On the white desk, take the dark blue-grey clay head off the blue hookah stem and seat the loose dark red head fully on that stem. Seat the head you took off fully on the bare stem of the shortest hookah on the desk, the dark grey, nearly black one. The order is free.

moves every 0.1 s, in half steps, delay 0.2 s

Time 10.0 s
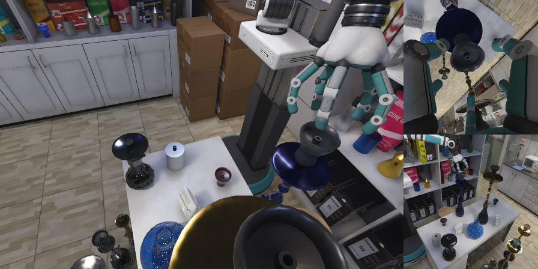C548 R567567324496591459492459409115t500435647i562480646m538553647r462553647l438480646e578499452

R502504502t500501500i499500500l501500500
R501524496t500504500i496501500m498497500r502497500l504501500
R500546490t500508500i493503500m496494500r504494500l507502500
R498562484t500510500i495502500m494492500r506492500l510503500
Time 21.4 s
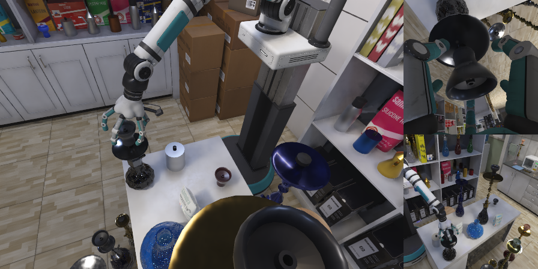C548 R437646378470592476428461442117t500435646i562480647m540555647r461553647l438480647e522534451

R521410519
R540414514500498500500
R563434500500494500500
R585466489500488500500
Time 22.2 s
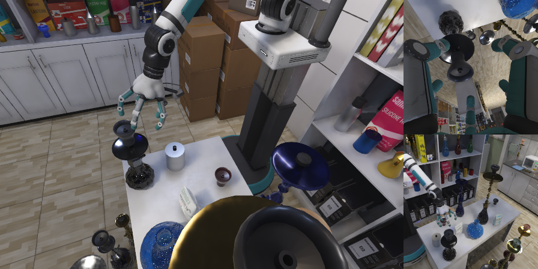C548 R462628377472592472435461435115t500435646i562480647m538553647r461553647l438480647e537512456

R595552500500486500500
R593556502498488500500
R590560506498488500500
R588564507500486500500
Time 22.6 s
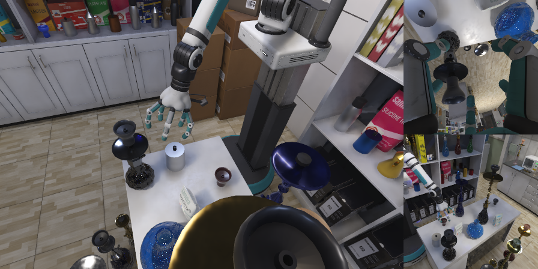C548 R483640377475592469441460429115t500435646i562480647m538553647r461553647l438480647e543510453

R584568509500486500500
R582570509500486500500
R581572511498488500500
R577572510498488500500
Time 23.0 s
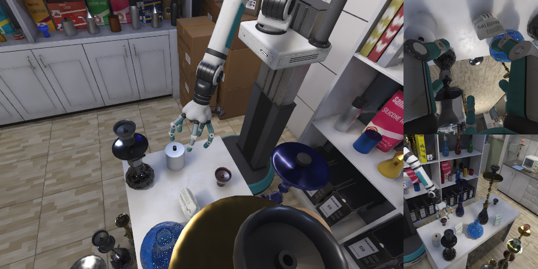C548 R501655378478592467449460424115t500435646i562480647m538553647r461553647l438480647e546513447

R573572513500488500500
R571572513500488500500
R571576513500488500500
R571582513500488500500
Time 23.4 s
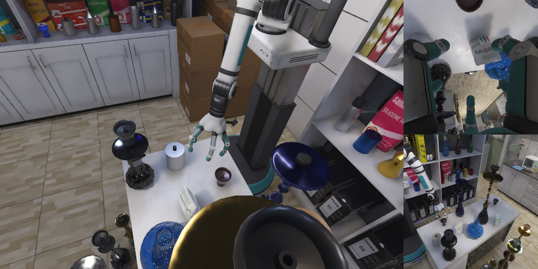C548 R516671380481592465456460420115t500435646i562480647m538553647r461553647l438480647e548521439

R567586512498488500500
R561586511498488500500
R553586510498488500500
R543580507500490500500
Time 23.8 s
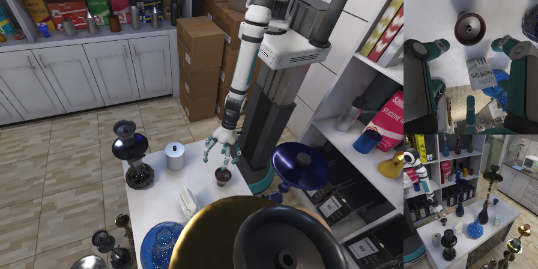C548 R531690382484592463463460416115t500435646i562480647m538553647r461553647l438480647e551534430

R528564502500494500500
R514544498
R504520501
hold
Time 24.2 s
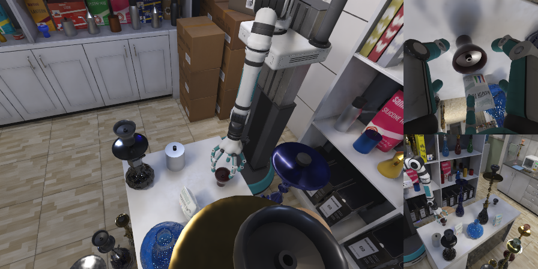C548 R537705382486591462467460415115t500435646i562480647m538553647r461553647l438480647e553547424

hold
R502498502
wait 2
R500498500
hold
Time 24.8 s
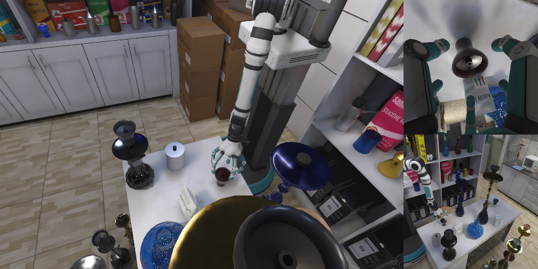C548 R537705382486591462467460415115t500435646i562480647m538553647r461553647l438480647e553548424

hold
R497516493i499500500m500499500r501499500l501500500
R494534485t500504500i496502500m498496500r503496500l504501500
R494544485l505501500
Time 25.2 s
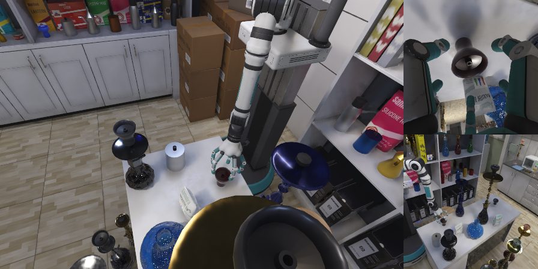C548 R537707381486591462467459415115t500435646i562480647m538553647r461553647l438480647e553549423

R496544489t500504500i496502500m497496500r503496500
R497538495i495501500m497496500r503496500l505501500
R500526500t500502500m497496500r503496500l505502500
R502512500t500503500i497501500
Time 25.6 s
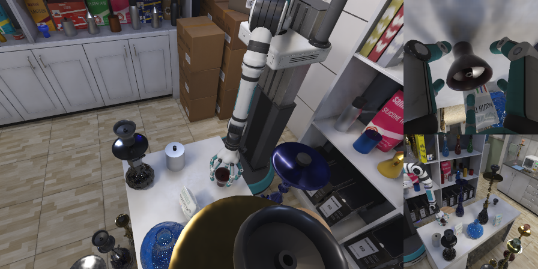C548 R536716378486592462467460414105t500439646i557482647m536549647r465549647l443481647e552559422

Rt500501500m499499500l501501500
Rt500510499i486505498m491489498r508488498l513504498
Rt500501500i499500500m499499500r500499500l501500500
Rt500505500i494502500m496495500r504495500l506502500
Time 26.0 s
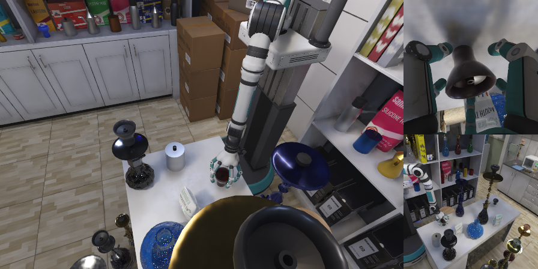C548 R536718377486591462467460415095t500442646i552483646m532544646r468544646l448483646e552561421

R499498504t500501501i500500501m500500501r500500501l500500501
R499500504t500505500i495502500m497496500r503496500l505501500
Rt500505500i495502500m497496500r503496500l505502500
Rt500505500i495502500m497496500r503496500
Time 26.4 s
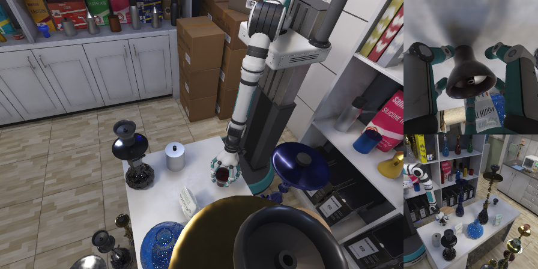C548 R536718378486591462467460415086t500447647i547485647m529540647r471540646l453485647e552561422

Rt500505500i495501500m497496500r503496500l505502500
Rt500505500i495501500m497496500r503496500l505501500
Rt500505500i495501500m497496500r500501500l505501500
Rt500505500i495502500m501500500r500501500l505501500
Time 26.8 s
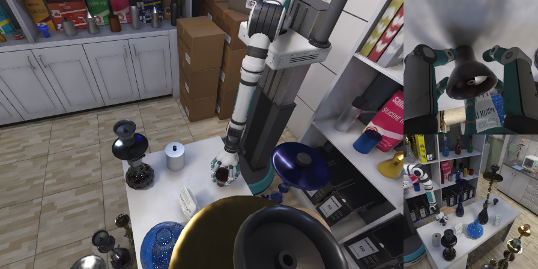C548 R535718377486591462467460415075t500454647i541486647m526536647r473536647l459487647e552561422

Rt500505500i495502500m500501500l505502500
Rt500505500i495502500l505502500
Rt500505500i495502500l505502500
Rt500505500i501500500l500500499
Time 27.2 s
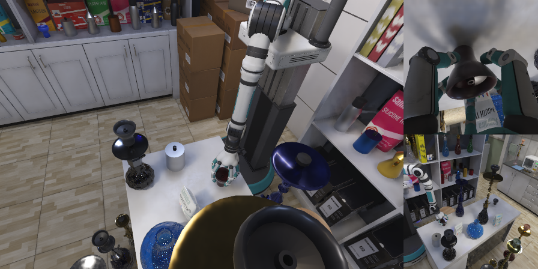C548 R536719378486591462467460415071t500461647i536489647m526537647r473538647l464488647e552561422

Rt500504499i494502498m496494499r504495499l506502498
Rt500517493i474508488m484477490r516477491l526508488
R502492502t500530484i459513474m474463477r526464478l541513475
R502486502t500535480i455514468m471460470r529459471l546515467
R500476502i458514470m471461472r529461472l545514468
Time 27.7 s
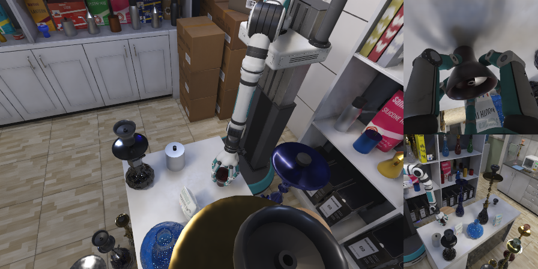C548 R536718378486592462467460415065t500464646i532490645m525534646r474535646l466490646e552561422

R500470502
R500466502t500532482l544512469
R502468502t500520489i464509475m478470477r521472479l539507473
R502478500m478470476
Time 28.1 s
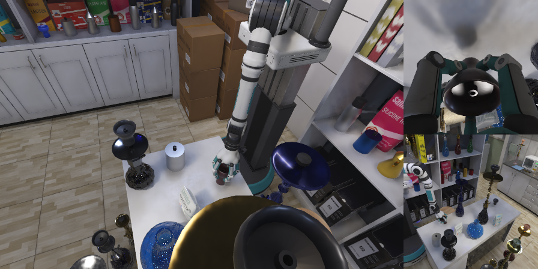C548 R536713378486591462467460415041t500476641i525494642m518524642r482524642l474494642e552556422

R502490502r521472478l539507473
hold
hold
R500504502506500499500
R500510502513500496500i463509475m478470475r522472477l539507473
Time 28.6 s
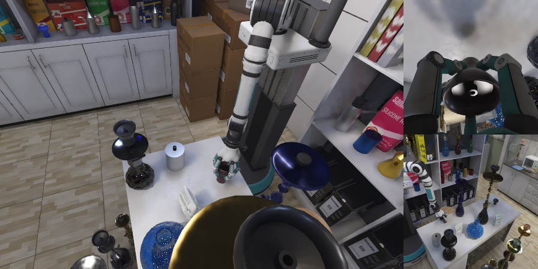C548 R536710378486591462467460415041t500475641i525494642m518524643r482524643l474494643e552553423

R502518502521500493500
R502522502526500490500
R502522502526500488500t500520489i463509475m477470474r522472476l539506474
R499524504526500486500
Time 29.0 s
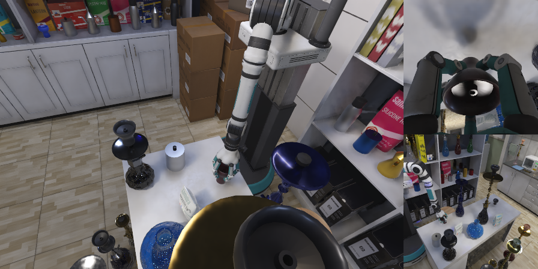C548 R536714378489596473466471410041t500475641i525493643m518524643r482524643l474493643e552557422

R500522502524500486500
R500520502520500489500
R500520502511500494500
R501522504
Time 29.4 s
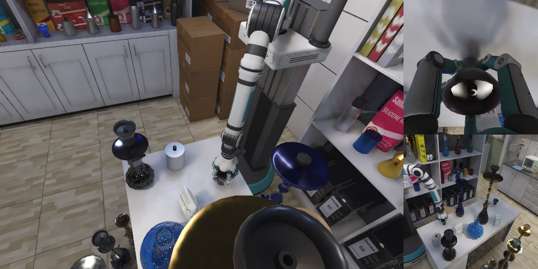C548 R536720378499600492464492407041t500475642i525493643m518524643r482524643l474493643e551564422

R501514504i463508476m477471473l539505474
hold
hold
Rr523473475
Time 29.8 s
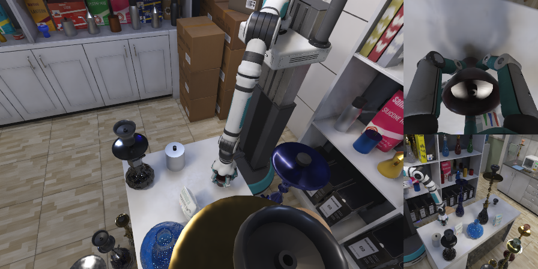C548 R536723379501600495464496407040t500475642i525493643m518524643r482523642l474493643e551568422

Rt500515493i471507484m481476481r518478483l530506483
Rt500505498i489502496m493491495r507492496l512502496
R502498502t500499500i499500500m500500501r500500501l501500500
Ri500499500m500501500r500501500l500499500
Ri500500499
Rt500500499i500500499m500500499r500500499l500500499
Rt500498500i502499500m501502500r499502500l498499500
Rt500490502i510496502m505507501r495507501l491496501
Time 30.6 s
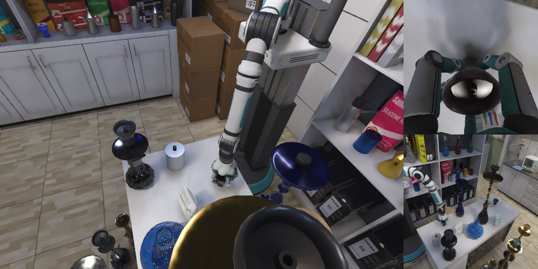C548 R536723379501600495464496407045t500472642i528492643m519526643r480525643l472492644e551568422

Rt500481503i517493502m509513502r491514502l484494502
R500498502t500481504i518494503m510514503r490514503l483494503
R500496502498500502500t500484502i515495502m509513502r491513502l485495502
R500494502491500503500t500487501i513496501m508511501r492511501l487495501
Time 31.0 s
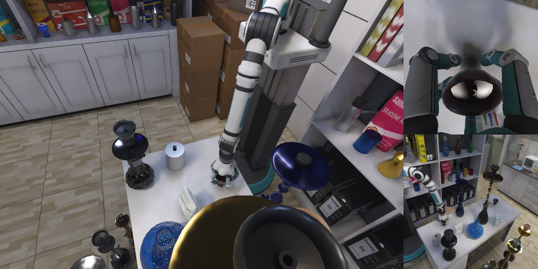C548 R536724379501600495464496407074t500456645i541487645m527536645r473536645l458487646e551568422

R502490502485500506500i509497500
R504488503480500509500i506498500m503504500r498504500
R504488501482500509500l497499500
R500492502489500506500
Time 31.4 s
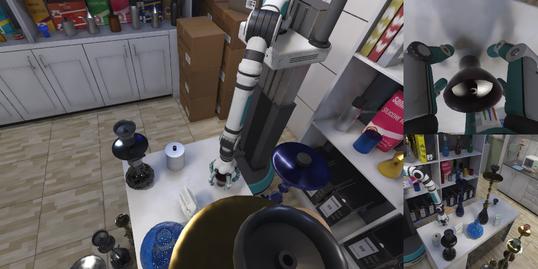C548 R536722378497599485464485408099t500443646i554483646m534546646r466546646l446483647e551565422

R497494504493500503500t500499500
R499496504
hold
R501498504
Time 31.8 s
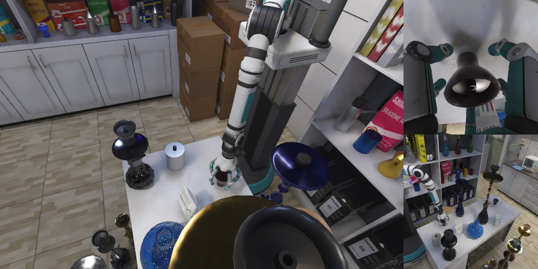C548 R536721378493598481465479409100t500442646i555483646m534547646r466547646l445482647e552563421

hold
hold
R499488504500500500500t500503500i498500500m498498500r501498500l502501500
R500478502t500505500i495501500m497496500r503496500l505502500
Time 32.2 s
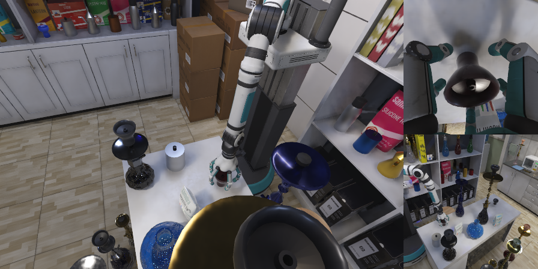C548 R536721378494598481465479409100t500442646i555483646m534547646r466547646l445482647e552563421

R500482502
Rt500505500i495502500m497496500r503496500l505501500
Rt500505500i495502500m497496500r503496500l505501500
Ri495502500m497496500r503496500l505501500
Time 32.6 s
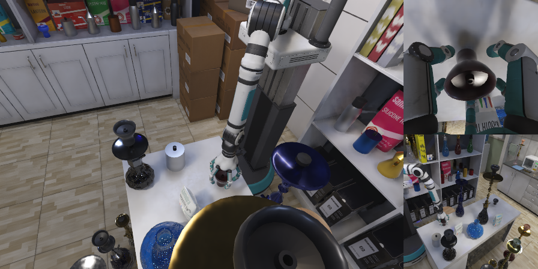C548 R536718378494598481465480409090t500447646i550484646m531543647r469543646l450484647e552561422

Rt500504500i495501500m497496500r503496500l505502500
Rt500504500i495501500m497496500r503496500l505502500
Rt500504500i495501500m497496500r503496500l505502500
Rt500504500i495502500m497496500r503496500l505502500
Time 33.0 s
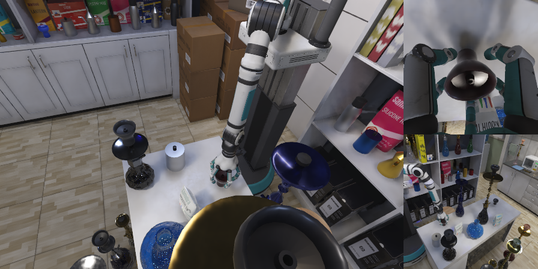C548 R536718377494598481465480409079t500452646i545485647m528538647r472539646l455485647e552561422

Rt500504500i495502500m497496500r503496500l505502500
Rt500504500i495502500m499499500r503496500l505502500
Rt500504500i495502500m500501500r500501500l505502500
Rt500504500i499501500m500501500l500500499
